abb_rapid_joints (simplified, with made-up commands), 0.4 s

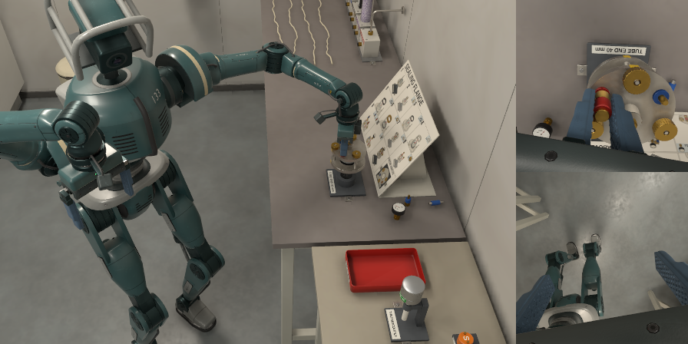R joints -16 139 41 91 -42 101 -148, 387 -279 544, 0 0 -100, 0 -100 0, 110. L joints 37 76 -37 87 -102 91 -141, 416 517 185, 0 1 -100, -56 83 0, 17. Torso joints 436. Base. Camera 1142 -597 1337, -51 51 -69, 73 69 -3
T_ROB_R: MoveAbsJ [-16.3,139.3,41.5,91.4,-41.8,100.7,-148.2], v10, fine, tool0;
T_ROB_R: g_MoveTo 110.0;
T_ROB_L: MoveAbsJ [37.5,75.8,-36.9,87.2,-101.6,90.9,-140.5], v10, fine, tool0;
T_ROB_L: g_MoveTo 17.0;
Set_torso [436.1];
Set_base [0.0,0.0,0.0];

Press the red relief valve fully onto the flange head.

T_ROB_R: MoveAbsJ [-16.8,140.0,41.6,90.9,-41.6,100.7,-148.2], v10, fine, tool0;
T_ROB_L: MoveAbsJ [35.8,74.9,-37.8,85.8,-102.4,88.0,-141.0], v40, fine, tool0;
T_ROB_L: g_MoveTo 0.0;
Set_base [0.2,0.0,0.0];
